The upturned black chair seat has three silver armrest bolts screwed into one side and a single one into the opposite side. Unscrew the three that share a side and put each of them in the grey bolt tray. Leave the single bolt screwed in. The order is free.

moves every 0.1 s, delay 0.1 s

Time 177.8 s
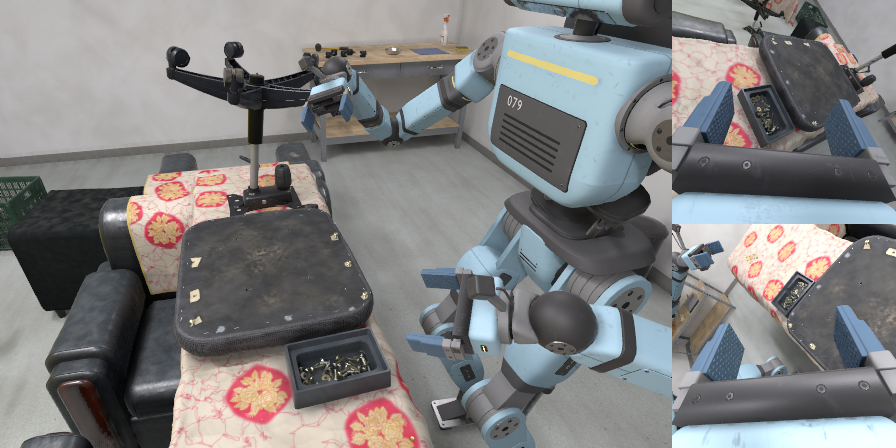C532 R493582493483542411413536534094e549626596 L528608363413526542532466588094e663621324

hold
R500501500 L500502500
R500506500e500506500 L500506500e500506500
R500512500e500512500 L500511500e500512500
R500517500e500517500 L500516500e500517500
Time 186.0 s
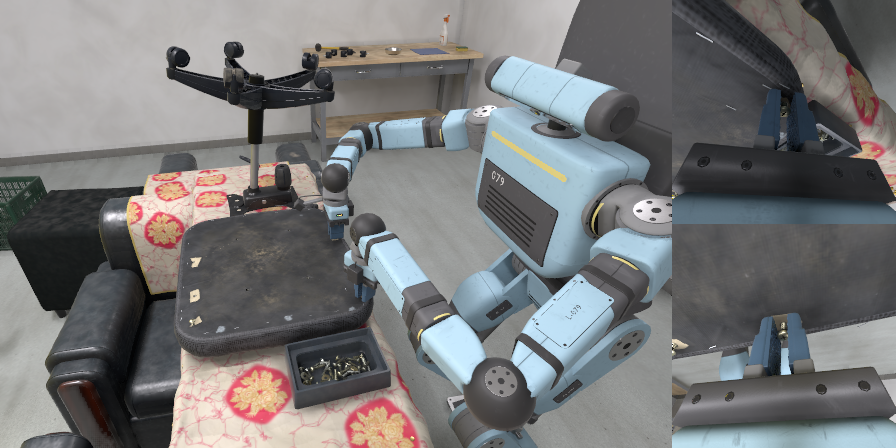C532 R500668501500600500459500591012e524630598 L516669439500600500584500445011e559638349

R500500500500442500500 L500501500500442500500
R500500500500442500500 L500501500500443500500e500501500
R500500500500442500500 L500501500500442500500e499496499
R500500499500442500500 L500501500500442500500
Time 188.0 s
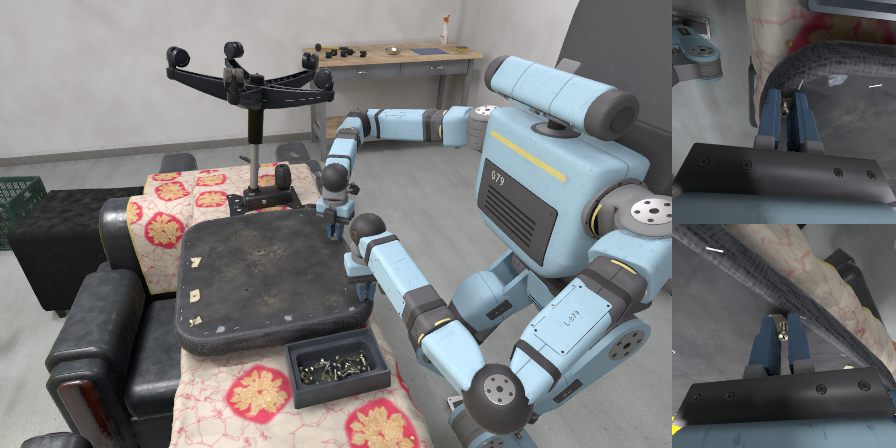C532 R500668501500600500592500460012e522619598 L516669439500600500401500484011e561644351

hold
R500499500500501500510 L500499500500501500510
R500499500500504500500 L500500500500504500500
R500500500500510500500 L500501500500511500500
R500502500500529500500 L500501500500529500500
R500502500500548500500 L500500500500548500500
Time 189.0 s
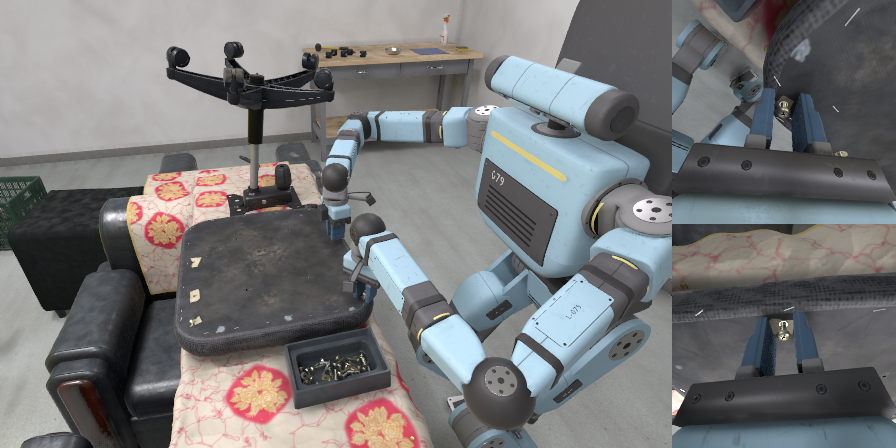C532 R500668501500600500517500401022e522621599 L516669439500600500433500574021e559636349

R500501500500557500500 L500500500500557500500
R500500499500557500500 L500500500500557500500
R500500500500557500500 L500500500500557500500
R500500500500557500500e501504501 L500500500500557500500
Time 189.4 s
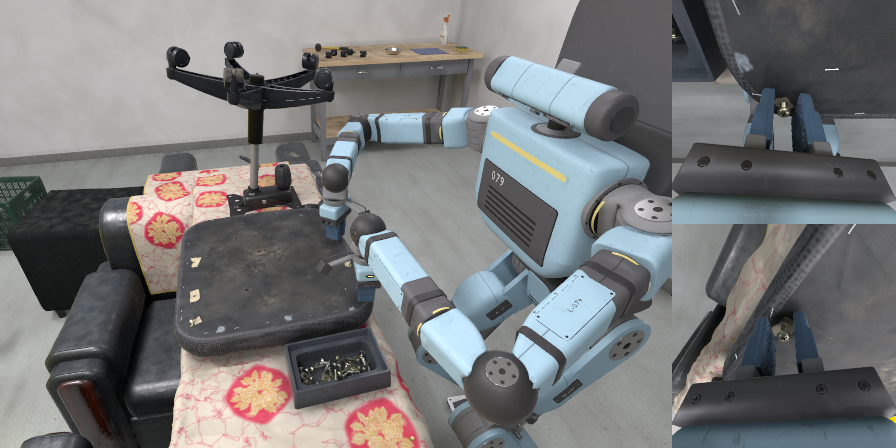C532 R500668501500600500434500425022e522624598 L516669439500600500515500599021e558631348

R500500500500557500500 L500500500500557499500
R500500500500557500500 L500500500500557499500
R500500500500557500500 L500499500500557500500
R500500500500557500500 L500500500500557500500
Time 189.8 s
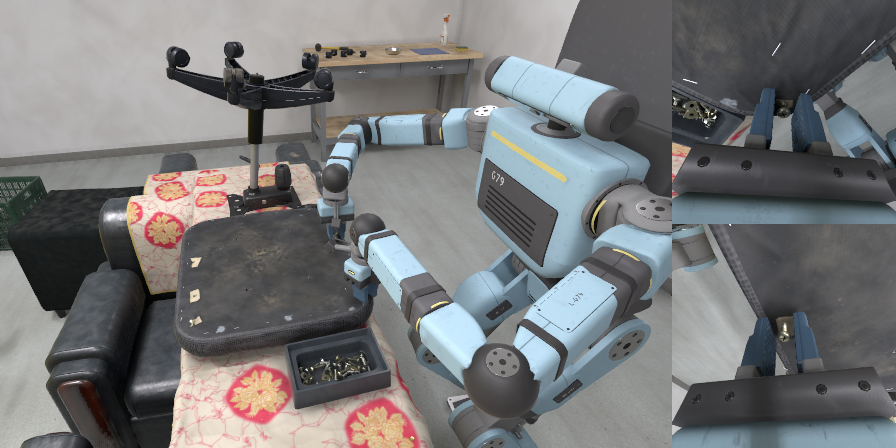C532 R500668501500600500400500504022e523627598 L516669439500600500586500550021e557627347

R500500500500557500500e501503501 L500500500501556500500
R500500500500557500500 L500500500501556500500
R500500500500557500500 L500500499500557500500
R500500500500556500500 L500499500500557500500
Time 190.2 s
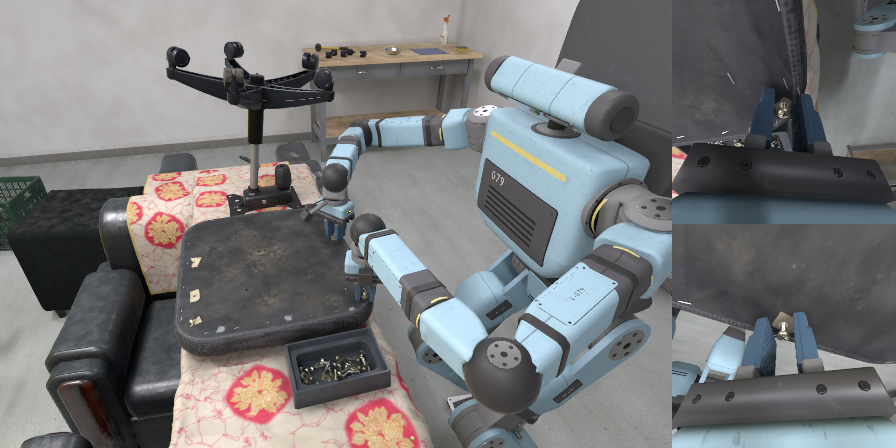C532 R500668501500600500440500580022e523629598 L516669439500600500594500466021e556623347

R500500500500556500500 L500500500500557500500
R500500500500557500500 L500500500500557500500
R500500499500557500500 L500500500500557500500
R500500500500557500500e501505498 L500500500500557500500
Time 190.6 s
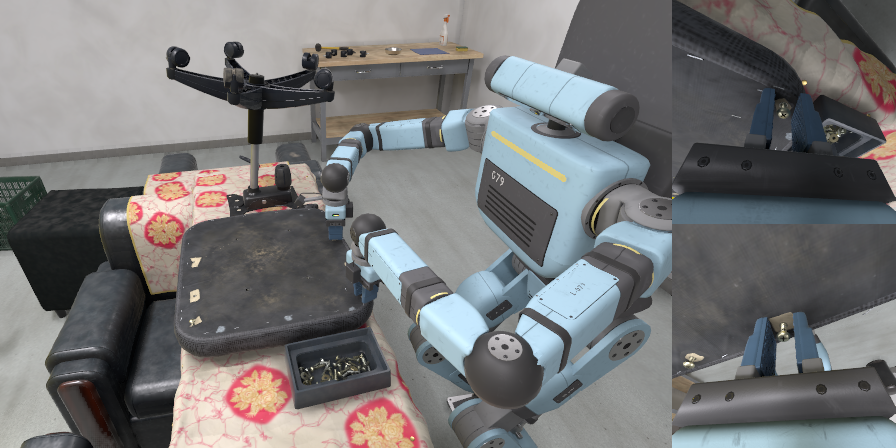C532 R500668501500600500523500597022e524633597 L516669439500600500533500405021e556620346

R500500500501557500500 L500500500500557500500
R500500500501557500500 L500500500500557500500
R500501500500557500500 L500500500500557500500
R500500500500553500478 L500500500500553500479
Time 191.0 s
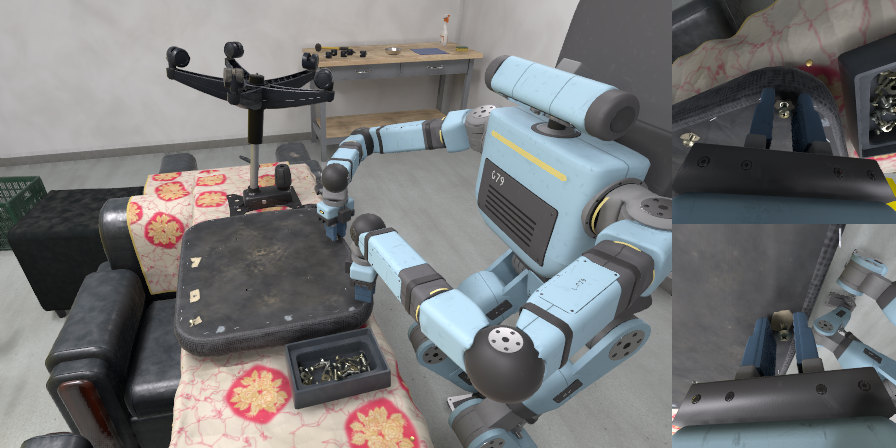C532 R500668501500600500590500543022e525637596 L516669439500600500447500415021e556617346

R500500500500533500500 L500500500500532500500
L500500500500511500500
R500500500500501500500
hold
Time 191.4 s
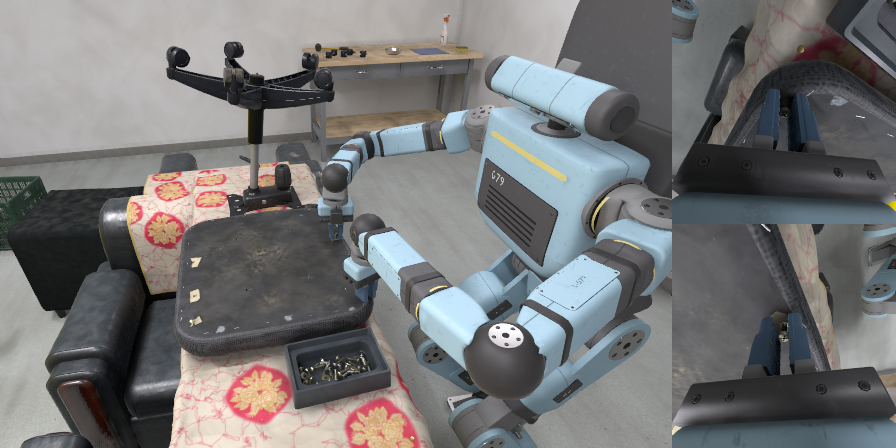C532 R500668501500600500600500505011e525638596 L516669439500600500418500443012e555616346

hold
R500500500500496500500 L500500500499495500500
R500500500500475500500 L500500500499475500500
R500500500500453500500 L500500500500453500500
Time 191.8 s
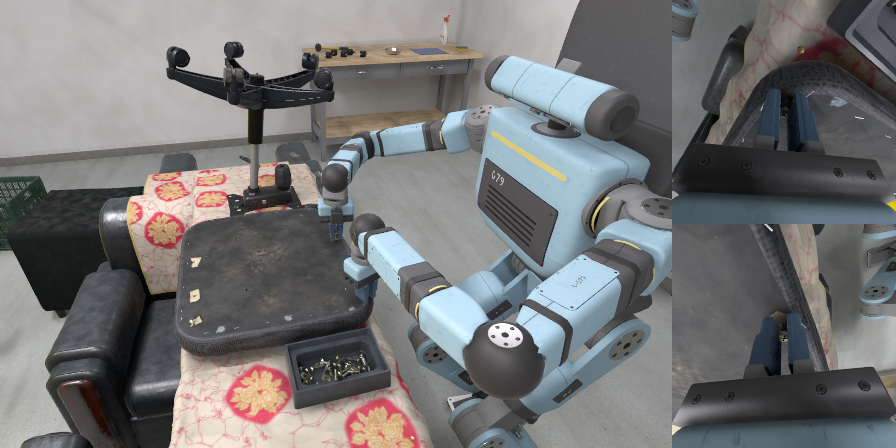C532 R500668501500600500598500521011e525637596 L516669439500600500429500429012e555617347

R500500500500444500500e497488503 L500500500500444500500
R500500500500442500500 L500500500500443500500
R500500500500442500500 L500500500500442501500
R500500500500443500500 L500500500500442500500e500503501
